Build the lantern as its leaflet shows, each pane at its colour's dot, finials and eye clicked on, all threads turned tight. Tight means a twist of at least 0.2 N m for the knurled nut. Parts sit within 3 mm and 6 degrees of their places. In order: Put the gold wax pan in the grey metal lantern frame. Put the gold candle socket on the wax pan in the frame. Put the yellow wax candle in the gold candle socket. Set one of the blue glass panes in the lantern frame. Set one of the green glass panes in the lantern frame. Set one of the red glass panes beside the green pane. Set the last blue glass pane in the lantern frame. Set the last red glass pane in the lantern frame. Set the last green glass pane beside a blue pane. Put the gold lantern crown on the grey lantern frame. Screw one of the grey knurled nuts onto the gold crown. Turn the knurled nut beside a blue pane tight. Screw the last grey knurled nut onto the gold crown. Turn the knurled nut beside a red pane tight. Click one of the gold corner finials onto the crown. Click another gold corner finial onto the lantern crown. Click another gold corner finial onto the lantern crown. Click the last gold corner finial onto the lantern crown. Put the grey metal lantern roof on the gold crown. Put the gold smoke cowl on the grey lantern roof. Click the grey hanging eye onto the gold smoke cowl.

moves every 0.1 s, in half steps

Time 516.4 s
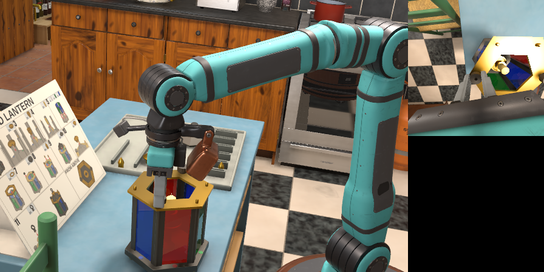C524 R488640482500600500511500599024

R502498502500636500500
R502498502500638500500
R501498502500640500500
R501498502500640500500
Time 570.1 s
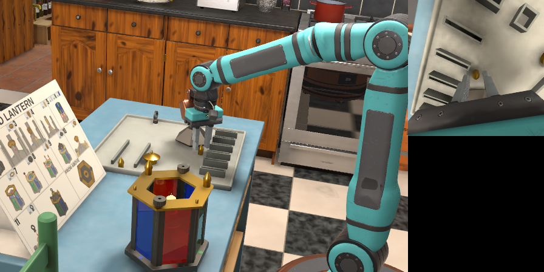C524 R510679633500600500414500449030

R503522499
hold
R501504498
hold
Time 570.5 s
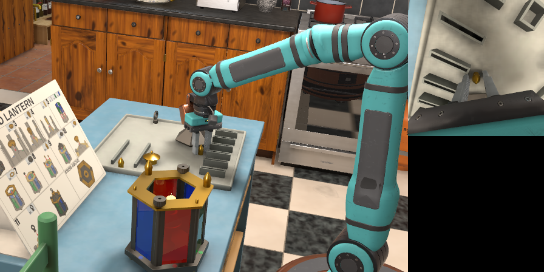C524 R510682633500600500414500449030

R501498498500500500470
hold
hold
hold
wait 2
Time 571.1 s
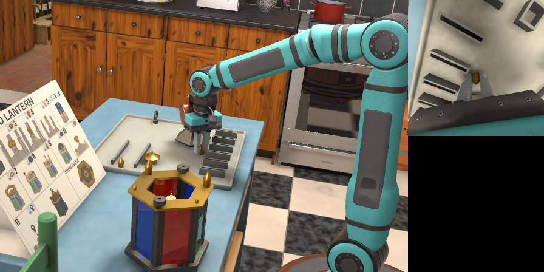C524 R510682633500600500414500449017

R503478499
R503458499
R503428499
R501408494
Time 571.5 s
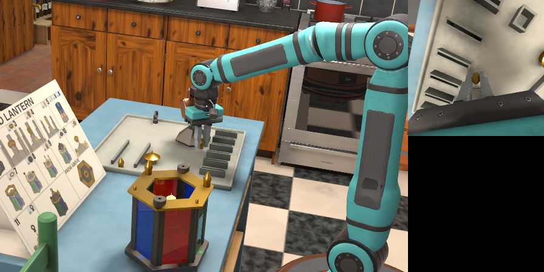C524 R510675633500600500414500449017

R495392476
R490390450
R480406419
R474424394500498500500
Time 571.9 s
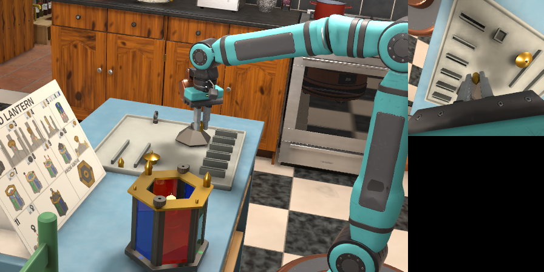C524 R508658625500600500414500449017

R470446378
R470456371
R468462367
R468464367497498501500
